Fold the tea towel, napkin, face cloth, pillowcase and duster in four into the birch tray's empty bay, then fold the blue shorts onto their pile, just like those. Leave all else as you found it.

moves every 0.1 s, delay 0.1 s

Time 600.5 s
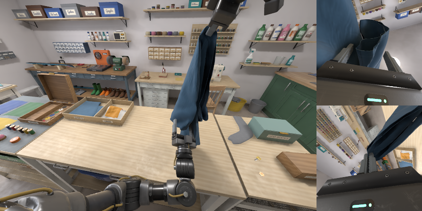C535 R546505358505558581463576447003e583481260 L535606353510467594409458495090e470642286

hold
hold
hold
hold
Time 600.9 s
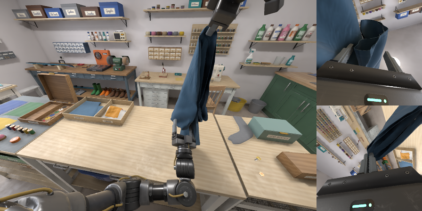C535 R546505358505558581463576447003e583481260 L535606353510467594409458495090e470642286

hold
hold
hold
hold
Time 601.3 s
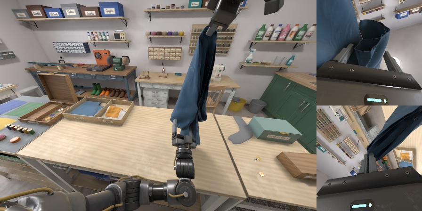C535 R546505358505558581463576447003e583481260 L535606353510467594409458495090e470642286

hold
hold
hold
hold
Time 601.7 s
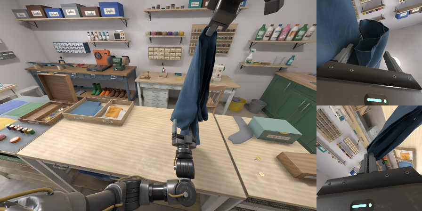C535 R546505358505558581463576447003e583481260 L535606353510467594409458495090e470642286

hold
hold
hold
hold
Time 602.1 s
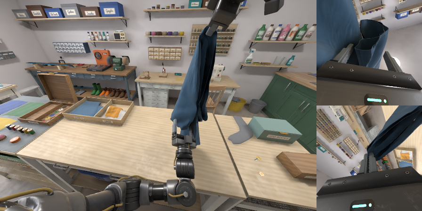C535 R546505358505558581463576447003e583481260 L535606353510467594409458495090e470642286

hold
hold
hold
hold
hold
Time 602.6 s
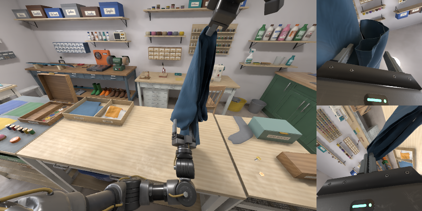C535 R546505358505558581463576447003e583481260 L535606353510467594409458495090e470642286

hold
hold
hold
hold
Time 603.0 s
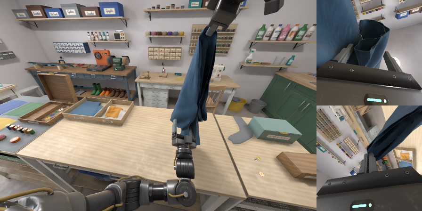C535 R546505358505558581463576447003e583481260 L535606353510467594409458495090e470642286

L500500499500499499489
hold
L500500499500500500500
L499500500
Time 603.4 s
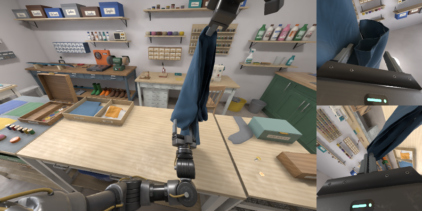C535 R546505358505558581463576447003e583481260 L535606353509467594409459495080e471642285

hold
hold
L500499500500500500488
hold
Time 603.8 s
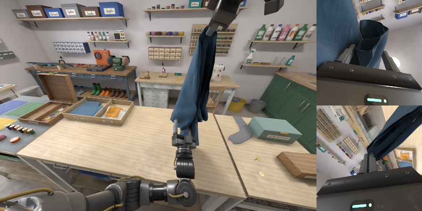C535 R546505358505558581463576447003e583481260 L535606353510467594409459495079e470642286

L500499499500500500488
L500500499
hold
L500500500500500500489
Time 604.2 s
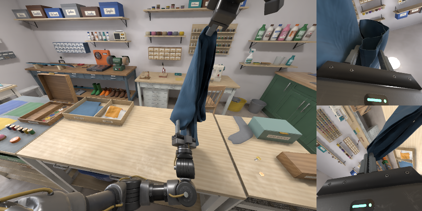C535 R546505358505558581463576447003e583481260 L535606353510467594409458495054e470642286

hold
L500500500500500500488
hold
hold
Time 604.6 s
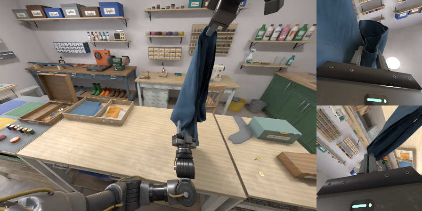C535 R546505358505558581463576447003e583481260 L535606353510467594409458495031e470642286

hold
L500499499500500500490
L500499499500500500490
L500499499500500500497
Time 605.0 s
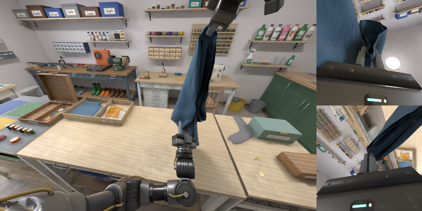C535 R546505358505558581463576447003e583481260 L535606353510467594409458495021e471642286

L499500500
hold
hold
L500500500500500500493
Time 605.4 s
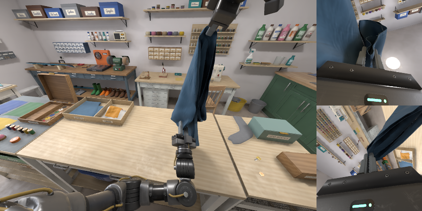C535 R546505358505558581463576447003e583481260 L535606353510467594409458495018e470642286

hold
hold
L500499499
L500499499500500500496
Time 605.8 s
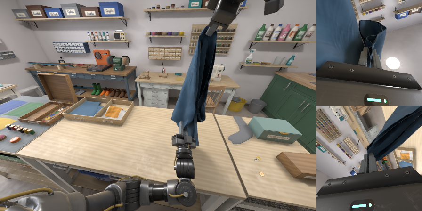C535 R546505358505558581463576447003e583481260 L535606353510467594409458495011e470642286

hold
L500500500500500500495
hold
hold
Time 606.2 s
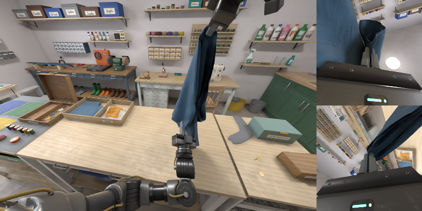C535 R546505358505558581463576447003e583481260 L535606353510467594409458495003e470642286

hold
hold
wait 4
R504499499501497501500 L491496501499506500500e479508500
R508498498501495501500 L483492503498513500500e458512503
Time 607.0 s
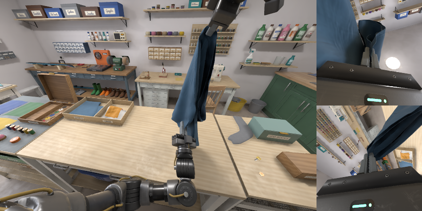C535 R546505358505558581463576447003e583481260 L535606353510467594409458496003e470642286

R511498497501493502500 L476490504497517500500e444513506
R509498497501493502500 L477489503497518500500e443508509
R509499497501493502500 L477490503497518500500e442501515
R510499497501493501500 L478489503497518500500e439492522
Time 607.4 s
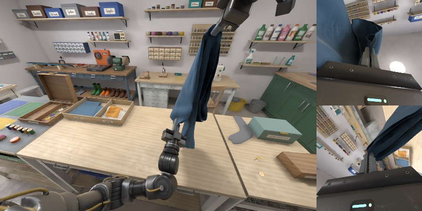C535 R550504357495557582467576445003e594483258 L525602355534472590411459521003e447646289

R511499498501493501500 L478489503497518500500e436484527
R510499498501493502500 L478489503497517500500e435477529
R510499498501493502500 L478490504497517500500
R510499497501493502500 L478489504497517501500
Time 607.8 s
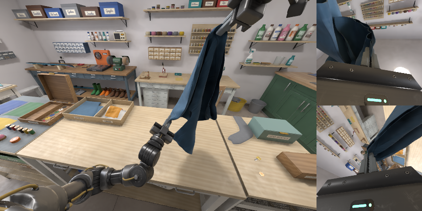C535 R554505356487556582470576443003e600486257 L518598356552475582418460540003e428641297

R511499497501493502500 L478483504497513505500
R511499496501492502500 L479477504497509510500
R512500495501492503500 L481473505497506512500
R513501495500493503500 L481472505498506513500
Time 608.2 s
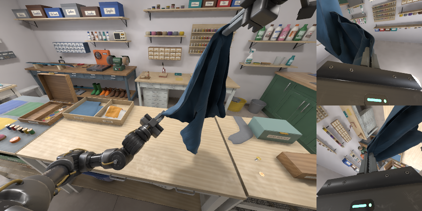C535 R559505355476555580475576440003e612491255 L508590358567486573430454555003e401620311

R514501496500493503500 L481472505498506513500
R512500496500492503500 L480472505498506514500
R511500496500492503500 L479473505497506514500
R511500495501493503500 L479473505497506514500
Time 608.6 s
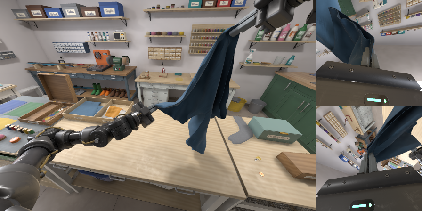C535 R564505353466554577478575438003e619495253 L501579360574500568444444561003e384590318

R513500495501493503500 L479473505497505514500
R513501495500492503500e515510494 L480473505497505514500
R513501496500492503500 L480473505497505514500
R512501497500493503500 L480474506497505514500
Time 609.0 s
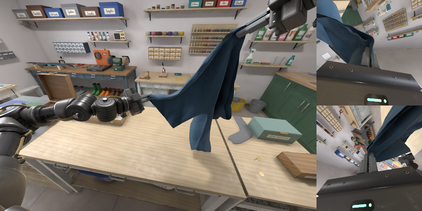C535 R568506352458552574481575436003e624499252 L493569362576513563457438565003e376569317

R507504498500494503500 L483471505498504513500e495456493
R503507499500496502500 L487470504499502512500e501461497
R501510499499496502500 L490468503499501512500
R502509499499496502500 L491467502499500512500
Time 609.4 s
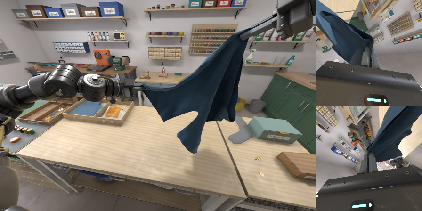C535 R571508351450551570483574435003e629504251 L487556365575530559473433569003e374549315

R502510499500496502500 L491467503500500512500
R502510499500497502500 L491468503500500513500
R502510499500497502500 L490468503500501513500
R501509499499496502500 L490467502500501512500
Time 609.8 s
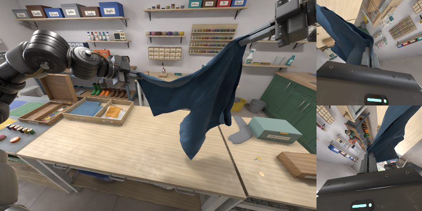C535 R571512351446550568484573434003e631507252 L483545366570541559483430569003e377539315

R501510499499496502500 L490467502500501512500e513465495
R501509499499497502500 L491468503500500512500e514462493
R502510499500497502500 L490467503500500512500e516463493
R502509498500496502500 L491468502500500512500e517463491
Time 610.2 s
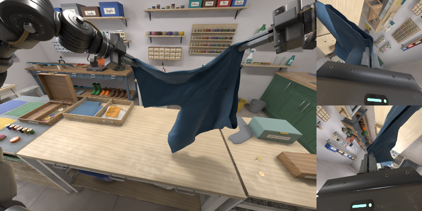C535 R572516351442549565485572432003e634510252 L479532367563552558496428569003e382525313

R502510498500496502500 L491468502500501512500e517460485
R502509499499497502500 L491468503500501512500e518456480
R502509499499497502500 L490467503500500512500e519456477
R501509499499497502500 L490468502500500511500e521458476
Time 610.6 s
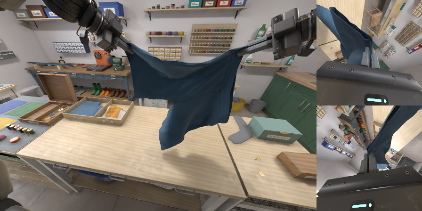C535 R573520351437548562486571431003e636514253 L476519368555561557508428569003e389510308

R501506499 L493479501500500507500e515473483
hold
L498499501501500501500
L498500501
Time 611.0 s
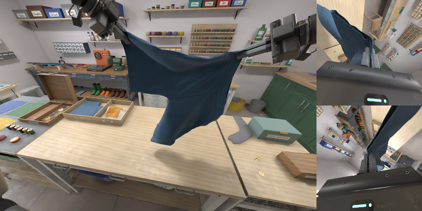C535 R573522351435547560487570430003e637516253 L474512369549566557514429569003e394498301

hold
R500500499 L500500499
hold
L502499498
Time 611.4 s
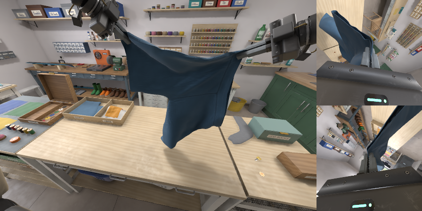C535 R573522351435547560487570430003e638516253 L474512369549565557515429569003e395498301

hold
hold
hold
hold
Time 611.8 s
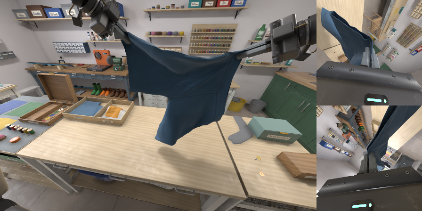C535 R573522351435547560487570430003e638516253 L474512369549565557515429569003e395498301

hold
hold
hold
hold
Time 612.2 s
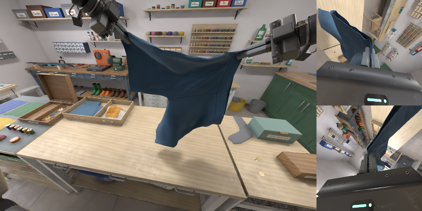C535 R573522351435547560487570430003e638516253 L474512369549565557515429569003e395498301

hold
hold
hold
hold
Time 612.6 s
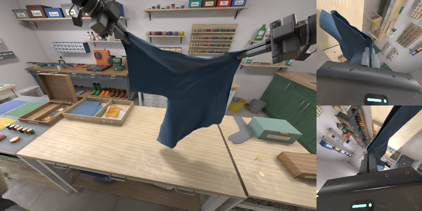C535 R573522351435547560487570430003e638516253 L474512369549565557515429569003e395498301

hold
hold
hold
hold
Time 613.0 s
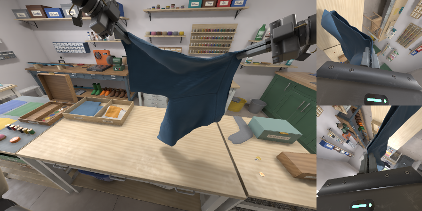C535 R573522351435547560487570430003e638516253 L474512369549565557515429569003e395498301

hold
hold
hold
hold
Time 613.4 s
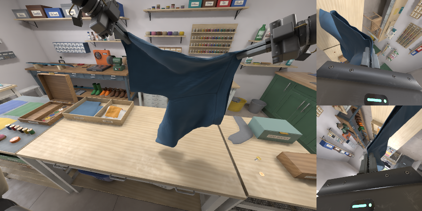C535 R573522351435547560487570430003e638516253 L474512369549565557515429569003e395498301

hold
hold
hold
hold
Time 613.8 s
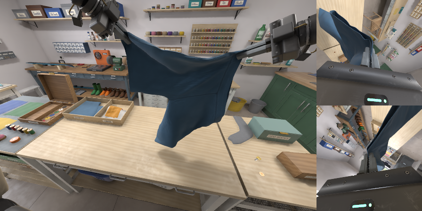C535 R573522351435547560487570430003e638516253 L474512369549565557515429569003e395498301

hold
hold
hold
hold
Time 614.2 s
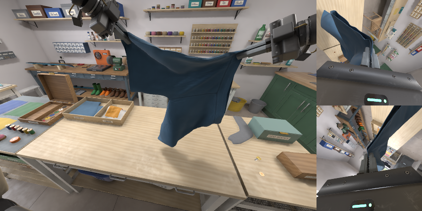C535 R573522351435547560487570430003e638516253 L474512369549565557515429569003e395498301

hold
hold
hold
hold
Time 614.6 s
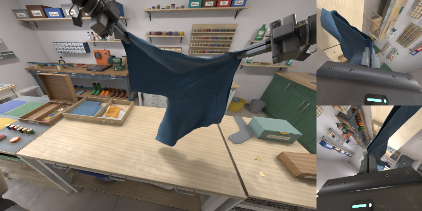C535 R573522351435547560487570430003e638516253 L474512369549565557515429569003e395498301

hold
hold
hold
hold
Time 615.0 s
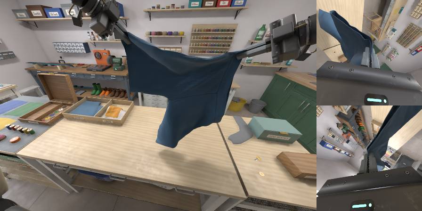C535 R573522351435547560487570430003e638516253 L474512369549565557515429569003e395498301

hold
hold
hold
hold
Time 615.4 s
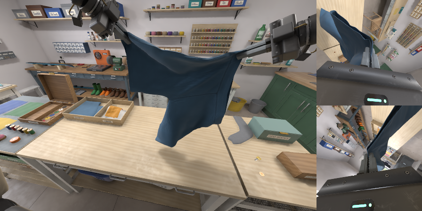C535 R573522351435547560487570430003e638516253 L474512369549565557515429569003e395498301

hold
hold
hold
hold
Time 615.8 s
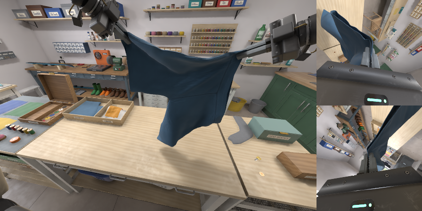C535 R573522351435547560487570430003e638516253 L474512369549565557515429569003e395498301

hold
hold
hold
hold
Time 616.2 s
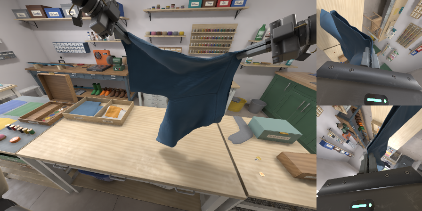C535 R573522351435547560487570430003e638516253 L474512369549565557515429569003e395498301

hold
hold
hold
hold
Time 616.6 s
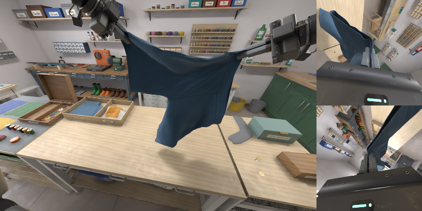C535 R573522351435547560487570430003e638516253 L474512369549565557515429569003e395498301

hold
hold
hold
hold
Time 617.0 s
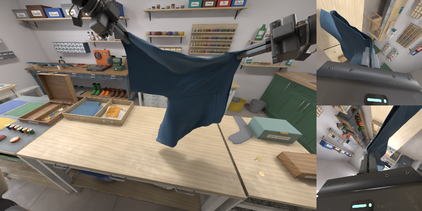C535 R573522351435547560487570430003e638516253 L474512369549565557515429569003e395498301

hold
hold
hold
hold
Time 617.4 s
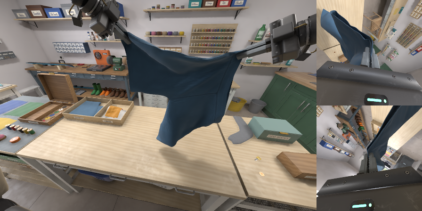C535 R573522351435547560487570430003e638516253 L474512369549565557515429569003e395498301

hold
hold
hold
hold
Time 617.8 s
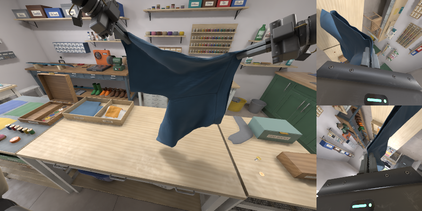C535 R573522351435547560487570430003e638516253 L474512369549565557515429569003e395498301

hold
hold
hold
hold
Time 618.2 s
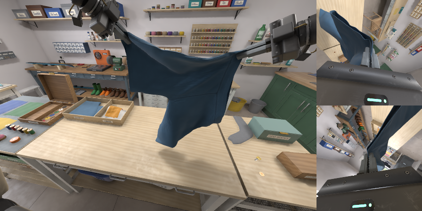C535 R573522351435547560487570430003e638516253 L474512369549565557515429569003e395498301

hold
hold
hold
hold
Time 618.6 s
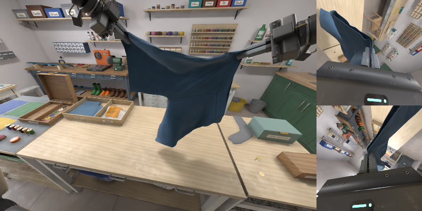C535 R573522351435547560487570430003e638516253 L474512369549565557515429569003e395498301

hold
B500500501
B500500505
B500500512
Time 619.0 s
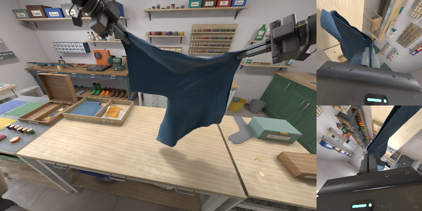C535 R573522351435547560487570430003e637516253 L474512369549565557515429569003e395498301

B500500520
R498499500 L497500499 B500500527
B500500534
R497499500500499499500 B500500540
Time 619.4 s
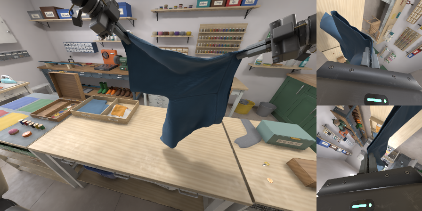C535 R573522351435547560487570430003e638516251 L474512369549566557515429569003e395498302

B500500547
L499499500500499500500 B500500553
L498499500 B500500558
R499499500 B500500563
